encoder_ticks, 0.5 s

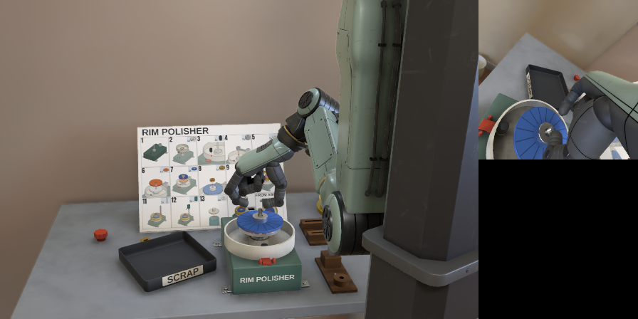R joints 28 -10 124 38 -102 -69, 405 -27 149, 3 0 -100, 60 80 2, 18, tips 22 30 129, 23 81 130, 8 55 76, -13 52 67. Torso joints 765. Base. Camera -481 570 643, 80 -50 -34, -53 -85 1
2366,1936,3457,2485,883,1264,18,22,30,129,23,81,130,8,55,76,-13,52,67,765,0,0,2048

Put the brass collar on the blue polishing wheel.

2194,2066,3303,2468,922,1292,28,22,23,129,22,88,131,8,52,88,-13,49,78,765,0,0,2048
